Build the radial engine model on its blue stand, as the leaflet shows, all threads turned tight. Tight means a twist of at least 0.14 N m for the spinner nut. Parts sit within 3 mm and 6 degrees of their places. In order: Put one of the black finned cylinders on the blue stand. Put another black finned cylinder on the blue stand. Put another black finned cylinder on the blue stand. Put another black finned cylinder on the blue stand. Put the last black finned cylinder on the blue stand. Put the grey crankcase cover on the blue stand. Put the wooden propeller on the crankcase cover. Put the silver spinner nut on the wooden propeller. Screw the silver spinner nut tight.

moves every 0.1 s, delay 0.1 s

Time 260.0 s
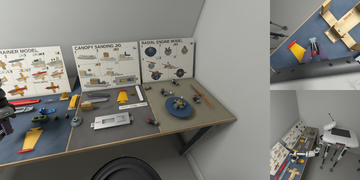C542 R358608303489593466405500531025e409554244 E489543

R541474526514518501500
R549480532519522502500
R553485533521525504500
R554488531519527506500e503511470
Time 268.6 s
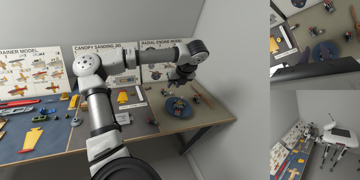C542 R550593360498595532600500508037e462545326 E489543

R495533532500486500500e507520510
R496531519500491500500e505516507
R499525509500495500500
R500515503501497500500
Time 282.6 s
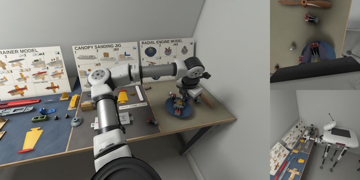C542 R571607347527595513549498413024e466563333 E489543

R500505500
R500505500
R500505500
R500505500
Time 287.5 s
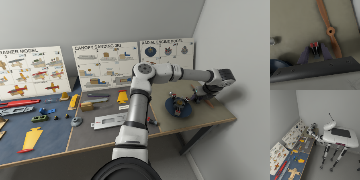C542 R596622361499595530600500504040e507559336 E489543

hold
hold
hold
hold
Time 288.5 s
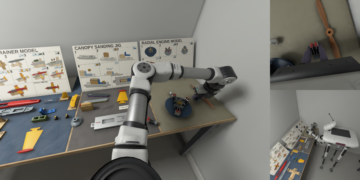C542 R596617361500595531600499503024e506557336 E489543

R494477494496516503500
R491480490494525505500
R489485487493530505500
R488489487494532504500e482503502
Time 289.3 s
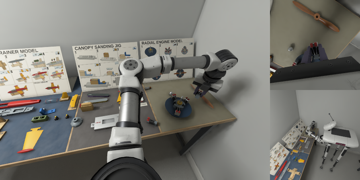C542 R589603353507599515578504437024e495555336 E489543

R489496488496534500500
R489497488496533499500
R488497487496533498500
R488497487496533498500
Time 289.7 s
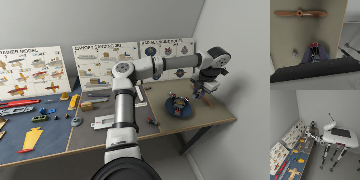C542 R584601348511599506544500410024e488558337 E489543

R488497487497533497500
R488498487498534495500
R487498486498533494500
R486498486498533494500e485520500
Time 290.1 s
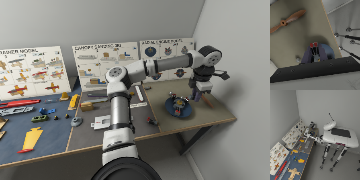C542 R578600342517598493490495401024e481564337 E489543

R485500485498532493500e487524500
R485502484499530493500
R487505486499525494500
R490508489499518495500
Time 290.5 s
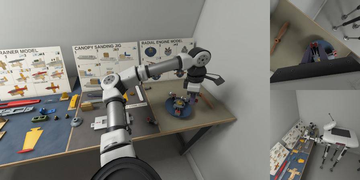C542 R572600336521596482446496416024e475573336 E489543

R494507494500509497500
R498505498500503499500
hold
hold
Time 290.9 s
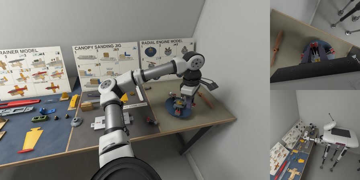C542 R569603333523595478432499427024e472578336 E489543

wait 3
R500501500
R499503500
R499505500
R500506500
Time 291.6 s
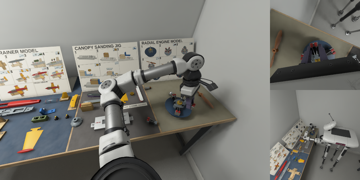C542 R569603333522595478432499427024e472579336 E489543

R500506499501499500500
R500505499
R500505500500500500500
R500505500
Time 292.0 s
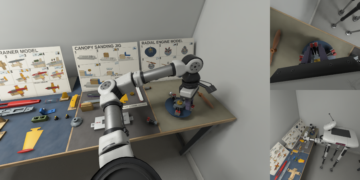C542 R569606333523595479433500426024e471580336 E489543

R500506500
R500505500
R500505500
R500505500
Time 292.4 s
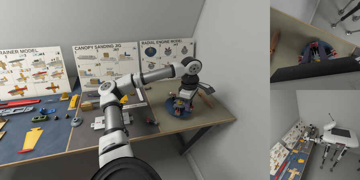C542 R569608333523595478433499426024e471581336 E489543

R500505500
R500505500
R500506500
R500506500
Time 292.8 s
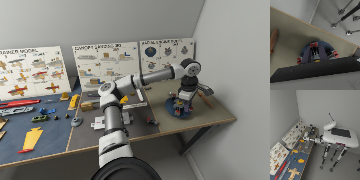C542 R569610333523595478432499426024e471582335 E489543

R500504500
hold
hold
R500501500500500500516
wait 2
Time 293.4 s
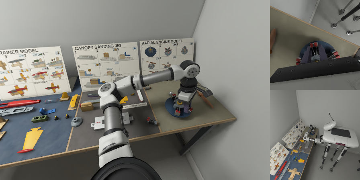C542 R569612333523595478433499426024e470583335 E489543

hold
hold
hold
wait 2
R500487500
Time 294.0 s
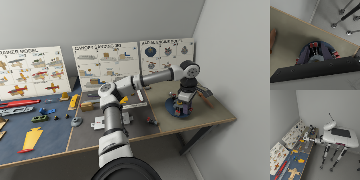C542 R569612332523595478433499426040e470583335 E489543

R499474500
R496464499501499500500
R490463498501498500500
R474471496502496501500
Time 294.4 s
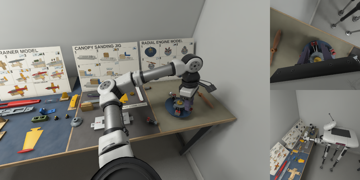C542 R569603332523595479433500426040e471578336 E489543

R457483493505493501500
R444497492508490501500
R438506491509489502500e440507470
R436513489503488501500e437505460
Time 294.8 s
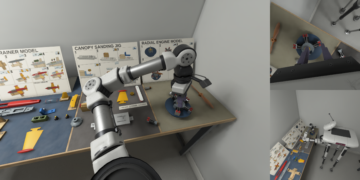C542 R552595330524596488440505420040e456573330 E489543

R438516488495489499500e438508453
R443517488492491498500
R451519489493493498500
R465520492496495499500
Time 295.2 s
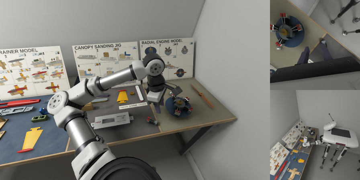C542 R527600325526596491454504411040e430578311 E489543

R478519495497497500500
R489514498
R496507499
R499502500
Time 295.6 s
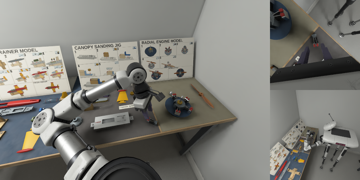C542 R516607323528595488458500409040e422586300 E489543

hold
hold
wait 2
R503510498
R506521497
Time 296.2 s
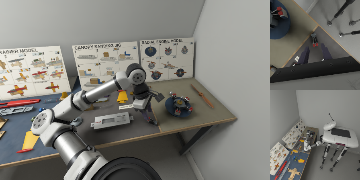C542 R516608323527595487458500409040e422586300 E489543

R508526496
R507526496
R506520497
R504513498
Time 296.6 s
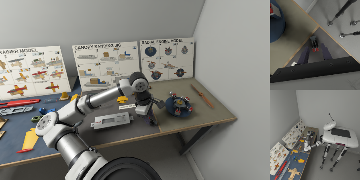C542 R519618321527595487458500409040e422592300 E489543

R502506499
hold
R500500500
R500500500500500500460
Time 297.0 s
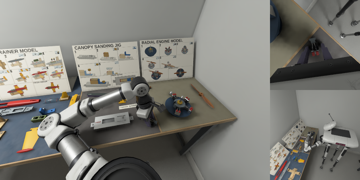C542 R520621321527595487458500409040e423594300 E489543

hold
hold
hold
hold
hold
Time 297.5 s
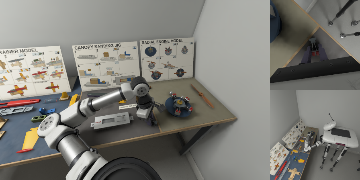C542 R520621321527595487458500409024e423594300 E489543

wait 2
R500490500
R501479500
R503470502501499500500
R507466506500497500500
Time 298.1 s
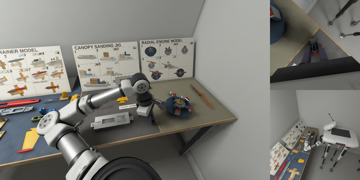C542 R520615321527595488459500409024e423591301 E489543

R517469514500494500500
R529475522500490500500
R538483529501487500500
R541489532501486500500
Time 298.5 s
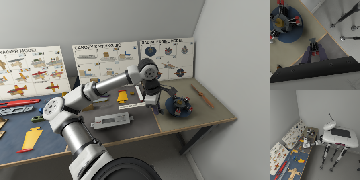C542 R529603328528596491469500405024e429580310 E489543

R538495530501487499500e530488526
R533498526501489499500
R525501520501493499500
R518503515500496500500
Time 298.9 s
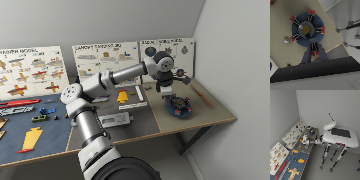C542 R544601339529596496486500401024e442573321 E489543

R510504509500498500500
R505504503
hold
hold
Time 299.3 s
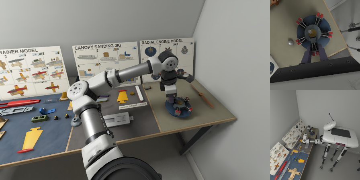C542 R548603343529596497488500401024e447572324 E489543

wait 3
R500501500
R500503500
R500505500500500499500
R500505500
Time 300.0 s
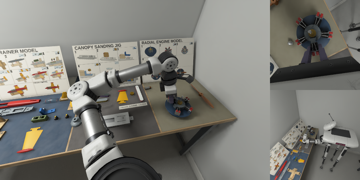C542 R548603343529596497488501401024e447573324 E489543

R500505500
R500505500
R500505500
R499505500
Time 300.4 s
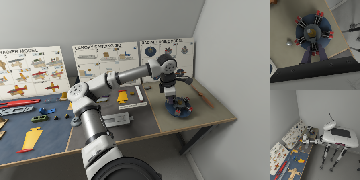C542 R548606343530595497488501401024e446575324 E489543

R499506500
R500506500
R500505500
R500505500
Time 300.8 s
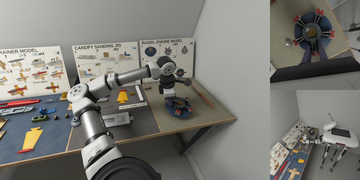C542 R548608343530595497488501401024e446576324 E489543

R500505500
R500505500
R500505500
R500505500
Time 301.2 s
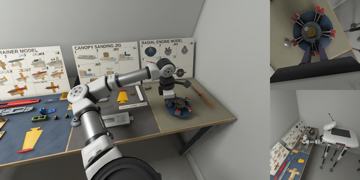C542 R548610343530595497488501401024e445577324 E489543

R500504500
hold
hold
R500501500500500500516
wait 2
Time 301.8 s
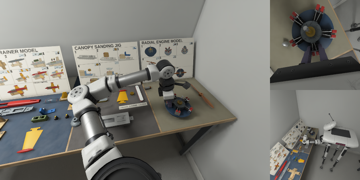C542 R548612343530595497488501401024e445578324 E489543

hold
hold
hold
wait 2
R493489500500498501500
